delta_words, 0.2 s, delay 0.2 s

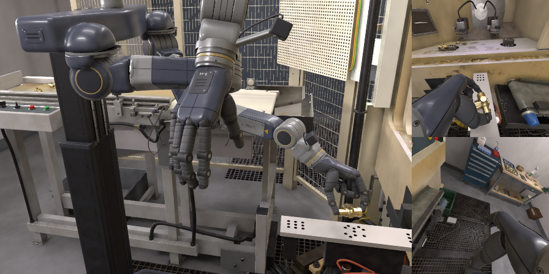R 14 244 493, 18 98 4, -55 13 -83, 96, tips 15 -12 123, 21 106 124, 4 106 125, -13 107 122, -28 104 102. L 336 513 747, 8 82 -56, -100 8 -1, 32, tips 17 -13 124, 17 -76 125, 6 -46 62, -10 -43 56, -22 -42 51. Camera 1480, -1 39 92, 100 3 0

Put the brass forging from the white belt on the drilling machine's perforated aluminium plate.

R right 0 L left 1 down 2 near 6 cw 1 close 15t502470494i502529492m500500500r500500500l500500500
